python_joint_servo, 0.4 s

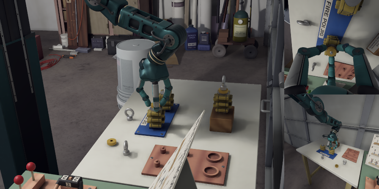R joints -2 47 24 1 -111 1, 523 18 92, 0 1 -100, 100 2 0, 33, tips 0 -25 152, 22 13 152, -21 12 152. Torso joints 809. Base. Camera 1071 -977 647, -47 78 -42, 87 49 -5
arm.servo_j([-0.036, 0.828, 0.424, 0.014, -1.944, 0.011])
arm.gripper.move(0.033)
arm.move_thumb(0.000, -0.025, 0.152)
arm.move_index(0.022, 0.013, 0.152)
arm.move_middle(-0.021, 0.012, 0.152)
torso.move(0.809)
base.move(0.000, 0.000, 0.000)

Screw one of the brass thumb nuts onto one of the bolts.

arm.servo_j([-0.154, 0.649, 0.786, -0.504, -1.919, -0.847])
arm.move_thumb(0.000, -0.024, 0.152)
arm.move_index(0.021, 0.013, 0.152)
arm.move_middle(-0.022, 0.012, 0.152)
